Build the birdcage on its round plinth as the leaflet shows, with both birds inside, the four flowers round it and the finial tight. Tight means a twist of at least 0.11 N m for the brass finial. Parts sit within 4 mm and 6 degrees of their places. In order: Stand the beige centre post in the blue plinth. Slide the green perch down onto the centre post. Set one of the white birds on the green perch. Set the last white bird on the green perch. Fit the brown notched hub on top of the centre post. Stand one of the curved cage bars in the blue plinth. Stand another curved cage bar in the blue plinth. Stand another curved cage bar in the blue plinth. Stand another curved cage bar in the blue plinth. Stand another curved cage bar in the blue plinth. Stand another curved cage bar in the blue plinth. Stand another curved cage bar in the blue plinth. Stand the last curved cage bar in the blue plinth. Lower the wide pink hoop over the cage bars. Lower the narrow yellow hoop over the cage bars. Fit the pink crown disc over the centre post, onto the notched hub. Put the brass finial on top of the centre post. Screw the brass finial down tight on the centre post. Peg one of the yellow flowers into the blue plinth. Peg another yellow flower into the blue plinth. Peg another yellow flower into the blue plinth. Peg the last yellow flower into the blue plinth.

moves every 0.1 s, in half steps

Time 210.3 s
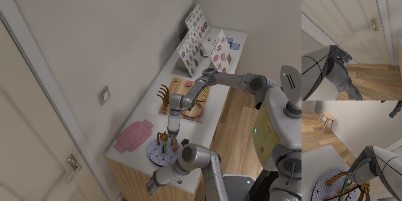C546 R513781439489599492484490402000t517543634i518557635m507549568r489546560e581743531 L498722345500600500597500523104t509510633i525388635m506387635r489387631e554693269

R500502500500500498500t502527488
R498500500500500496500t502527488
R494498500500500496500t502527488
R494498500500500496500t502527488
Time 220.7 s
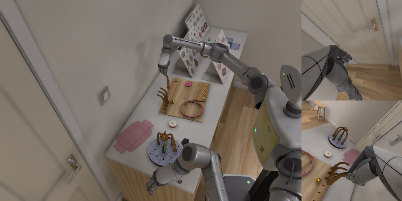C546 R505750555497600501461500408000t517542634i518556635m507548568r489547560e593709547 L498722345500600500597500523104t509510633i525388635m506387635r489387631e554693269

R503396484498510500500t503525489
R503402464498510500500t503525489
R503416442498510502500t503525489e519462507
R505438419498510502500t503525489
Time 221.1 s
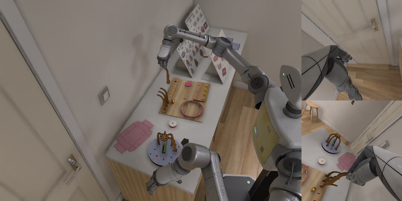C546 R505730546496600501454499411000t517542634i518556635m507548568r489547560e597700549 L498722346500600500597500523104t509510633i525388635m506387635r489387631e554693269

R506460403498510502500t503525489
R505482395498510502500t503525489
R503494391498510502500t503525489
R503502391498510502500t503525489
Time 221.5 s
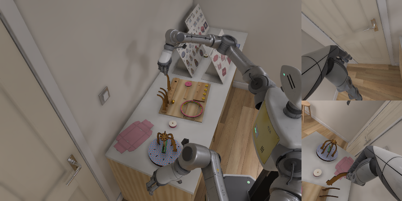C546 R505727523495600502447499415000t517542634i518556635m507548568r489547560e602697551 L498722345500600500597500523104t509510633i525388635m506387635r489387631e554693269

R505502391498510502500t503525489
R505502391496510502500t503525489
R505502391496510504500t503525489e488504497
R505502389498510504500t503525489
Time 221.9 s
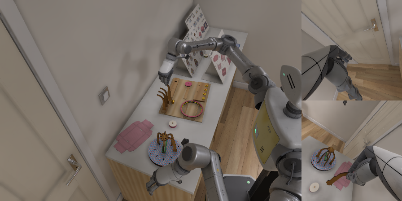C546 R506727500494600502441498419000t517542634i518556635m507548568r489547560e602697550 L498722345500600500597500523104t509510633i525388635m506387635r489387631e554693269

R505500391498510502500t503525489
R505500391498510502500t503525489
R503500391498510504500t503525489
R503502391498510504500t503525489
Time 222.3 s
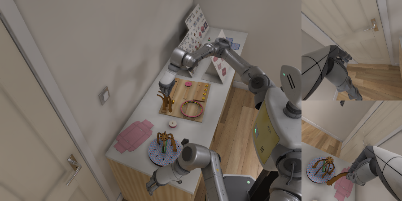C546 R506728476493600502434497425000t517542634i518556635m507548568r489547560e594700548 L498722345500600500597500523104t509510633i525388635m506387635r489387631e554693269

R505502391498510502500t503525489
R505500393498510502500t503525489
R505500393498510504500t503525489
R505506393498510504500t503525489
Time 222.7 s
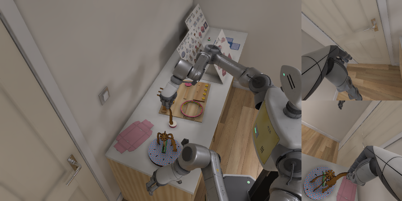C546 R507728452491600502429495430000t517542634i518556635m507548568r489547560e578706540 L498722345500600500597500523104t509510633i525388635m506387635r489387631e554693269

R505516395500510502500t503525489
R506534405500510502500t503525489
R505554417500510502500t503525489
R505576441498508502500t503525489
